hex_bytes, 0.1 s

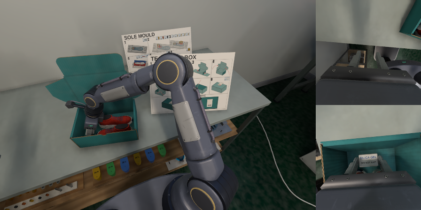R -322 591 347, -42 91 -7, -15 0 99, 59. L -503 420 136, 0 100 0, 93 0 36, 45. Base. Head -21 50. Camera 630, 0 77 64, 100 0 0

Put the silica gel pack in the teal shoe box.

7EE7FC813800800800512800800800800800800972800800800800800
